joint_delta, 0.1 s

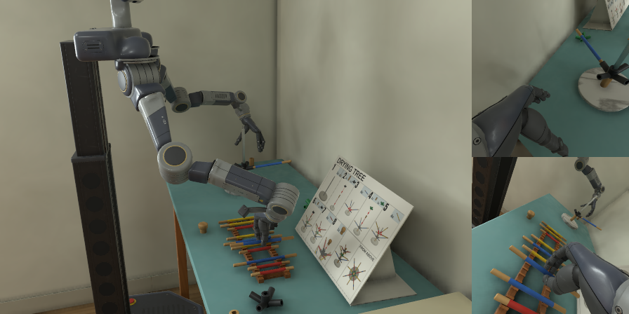R joints 63 50 -70 39 87 -94 -124, 412 -384 71, -1 12 -99, -9 99 12, 6, tips 15 36 124, 23 57 125, 6 56 125, -10 42 57, -22 42 52. L joints 53 54 -55 40 73 -78 -48, 525 394 127, -32 -19 -93, -86 48 19, 96, tips 15 12 123, 21 -106 124, 4 -106 125, -13 -107 122, -28 -104 102. Torso joints 690. Base. Camera 158 -1484 718, 15 94 -32, 99 -17 -3

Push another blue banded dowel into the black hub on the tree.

R502498500505499500503494t501509497i499496498m500495498r500500500l500500500 B500500500
